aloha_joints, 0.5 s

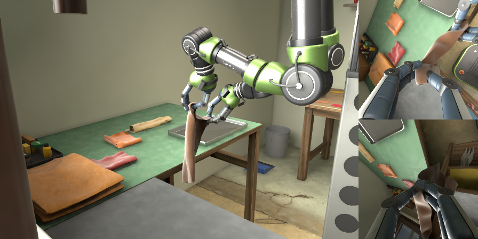R joints -59 -23 105 -75 -65 -62, 382 -7 174, 59 23 -77, -77 44 -46, 0, tips 0 -5 146, 12 4 147, -12 5 148. L joints -10 -15 126 22 -115 29, 405 119 251, 51 -14 -85, -83 -33 -45, 0, tips 0 7 144, 12 -1 146, -12 -4 146. Torso joints 775. Base. Camera -74 1053 534, 46 -83 -30, -87 -48 -1
[-0.172, -0.260, 2.198, 0.381, -2.000, 0.512, 0.00, 0.000, 0.007, 0.144, 0.012, -0.001, 0.146, -0.012, -0.004, 0.146, -1.038, -0.394, 1.832, -1.304, -1.134, -1.083, 0.00, 0.000, -0.005, 0.146, 0.012, 0.004, 0.147, -0.012, 0.005, 0.148, 0.775, 0.000, 0.000, 0.000]

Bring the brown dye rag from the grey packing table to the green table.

[-0.145, -0.296, 2.187, 0.243, -1.947, 0.138, 0.00, 0.000, -0.010, 0.135, 0.012, 0.010, 0.139, -0.012, 0.010, 0.139, -1.117, -0.348, 1.825, -1.345, -1.298, -1.231, 0.00, 0.000, 0.014, 0.135, 0.012, -0.012, 0.139, -0.012, -0.012, 0.139, 0.775, 0.000, 0.000, 0.000]
